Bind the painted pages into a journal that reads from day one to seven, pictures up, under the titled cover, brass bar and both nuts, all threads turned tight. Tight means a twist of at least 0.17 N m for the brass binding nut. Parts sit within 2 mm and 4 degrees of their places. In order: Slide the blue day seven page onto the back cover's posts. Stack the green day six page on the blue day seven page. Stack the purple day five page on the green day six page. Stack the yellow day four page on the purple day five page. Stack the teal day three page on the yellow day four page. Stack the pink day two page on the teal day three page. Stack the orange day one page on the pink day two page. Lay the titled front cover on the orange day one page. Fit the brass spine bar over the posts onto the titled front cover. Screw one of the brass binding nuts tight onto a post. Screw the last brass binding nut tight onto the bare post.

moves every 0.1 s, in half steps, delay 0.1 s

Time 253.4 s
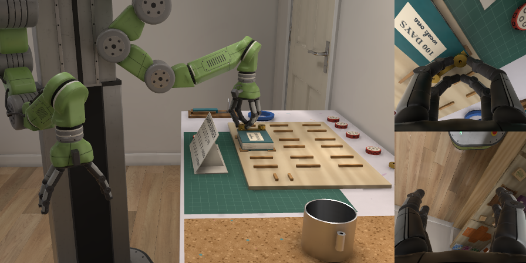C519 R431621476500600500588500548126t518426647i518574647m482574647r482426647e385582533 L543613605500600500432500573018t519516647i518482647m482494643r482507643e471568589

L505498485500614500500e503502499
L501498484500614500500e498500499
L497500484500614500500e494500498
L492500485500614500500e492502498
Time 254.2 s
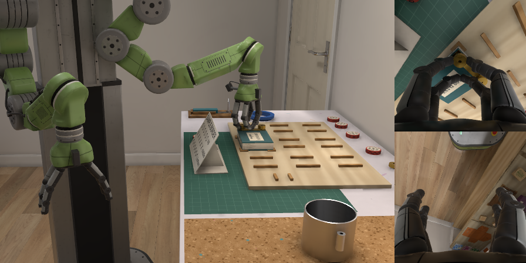C519 R431621476500600500588500548126t518426647i518574647m482574647r482426647e385583533 L543613598500600500581500558018t519516647i518482647m482494643r482507643e468569588

L480498498500614500500e482502497
L480498502500614500500e484504497
L479500506500616500500e484504497
L482500511500614500500e486502498
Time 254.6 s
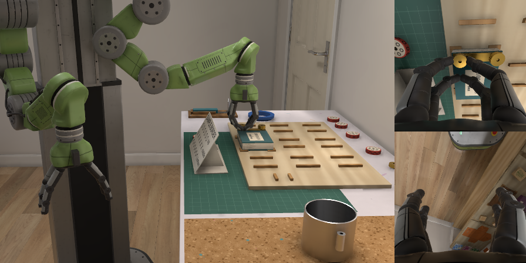C519 R431621476500600500588500548126t518426647i518574647m482574647r482426647e385583533 L540613597500600500599500488018t519516647i518482647m482494643r482507643e465569587

L483498514500614500500e488500498
L486498517500614500500e492498498
L490500520500614500500e496498499
L493500521500614500500e498496499
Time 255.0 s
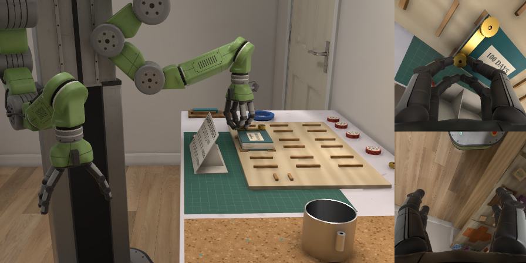C519 R431621476500600500588500548126t518426647i518574647m482574647r482426647e385583533 L536613599500600500547500412018t519516647i518482647m482494643r482507643e462569587

L498498520500606500500e503494499
L500498515500568500500
hold
hold
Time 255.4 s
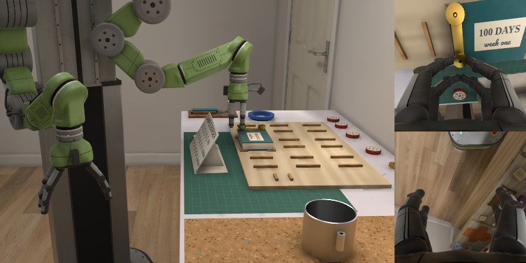C519 R431621476500600500588500548126t518426647i518574647m482574647r482426647e385583533 L535613602500600499487499401018t519516647i518483647m482494643r482507643e462568587

hold
L499498502500492500500t500494498i500509497m500502499r500497499
L500498500500480500500t500501500i500501500m500501500r500499500
L502498494500444500500i500499500m500499500r500501500
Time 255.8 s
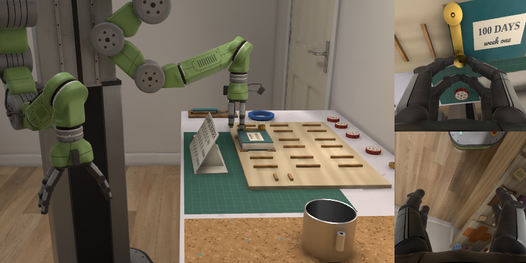C519 R431621476500600500588500548126t518426647i518574647m482574647r482426647e385583533 L535613602500600499490499400019t519517647i518483647m482494643r482507643e463568587

L502498488500406500500t500501500i500498500m500498500r500502500
L504498487500388500500t500501500i500497500m500498500r500502500
L508498488500386500500t500501499i500497500m500497500r500503500
L510500488500386500500t500505499i500495500m500489502r500510502e510508501
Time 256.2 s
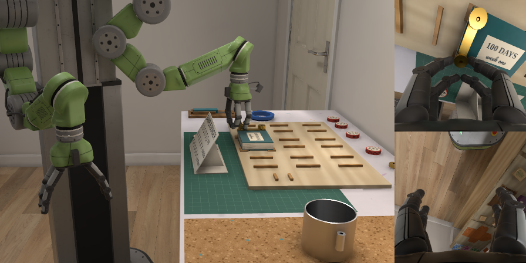C519 R431621476500600500588500548126t518426647i518574647m482574647r482426647e385583533 L536613599500600500555500416024t519520647i518480647m482492643r482509644e464573587

L511500491500386500500t500504499i500497499m500487502r500511502e510496501
L514498494500384500500t500502500i500498500m500489502r500510502e512494502
L516498497500384500500r500506501e516496503
L516498501500386500500m500496501r500504501e516496503
